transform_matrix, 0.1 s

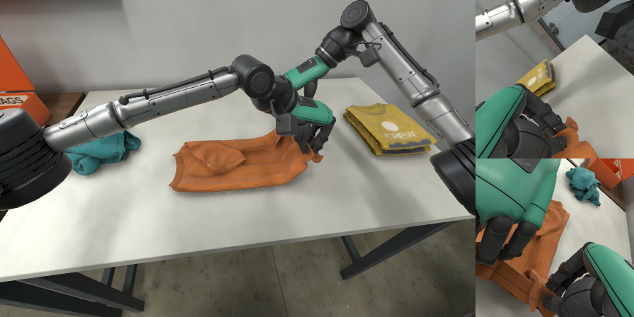R 608 -187 108, -1 -7 -100, 0 100 -7, 2, tips 14 36 125, 20 53 126, 4 53 126, -13 47 122, -28 49 110. L 481 -193 109, 3 -21 -98, -14 97 -21, 2, tips 15 -36 125, 22 -53 126, 4 -53 126, -13 -48 122, -28 -49 109. Base. Head -4 36. Camera 176 -6 422, 67 -6 -74, -7 -100 1
right matrix: -1.000 -0.004 -0.006 0.608 -0.003 0.998 -0.068 -0.187 0.006 -0.068 -0.998 0.108; gripper: 0.002; thumb: 0.014 0.036 0.125; index: 0.020 0.053 0.126; middle: 0.004 0.053 0.126; ring: -0.013 0.047 0.122; little: -0.028 0.049 0.110
left matrix: -0.990 -0.135 0.028 0.481 -0.138 0.967 -0.213 -0.193 0.002 -0.215 -0.977 0.109; gripper: 0.002; thumb: 0.015 -0.036 0.125; index: 0.022 -0.053 0.126; middle: 0.004 -0.053 0.126; ring: -0.013 -0.048 0.122; little: -0.028 -0.049 0.109
base: 0.000 0.000 0.000
head: -0.068 0.630

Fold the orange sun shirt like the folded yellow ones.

right matrix: -1.000 -0.004 -0.008 0.608 -0.003 0.996 -0.093 -0.172 0.008 -0.093 -0.996 0.121; gripper: 0.000; thumb: 0.017 0.057 0.117; index: 0.020 0.040 0.121; middle: 0.005 0.046 0.122; ring: -0.013 0.048 0.122; little: -0.028 0.050 0.110
left matrix: -0.990 -0.136 0.025 0.481 -0.138 0.959 -0.247 -0.177 0.009 -0.248 -0.969 0.120; gripper: 0.000; thumb: 0.016 -0.056 0.118; index: 0.020 -0.043 0.122; middle: 0.005 -0.047 0.123
